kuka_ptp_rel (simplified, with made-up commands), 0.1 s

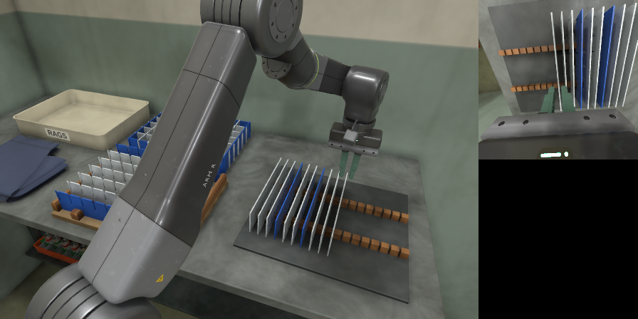R joints 19 51 61 0 68 -16, 622 -266 152, 0 0 -100, 5 100 0, 12. Torso joints 485. Base. Camera -76 -238 630, 78 29 -56, 35 -94 0

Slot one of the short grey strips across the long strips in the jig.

PTP_REL {A1 0.02, A2 0.50, A3 0.27, A4 0.00, A5 -0.77, A6 -0.02}
GRIP(12.8)
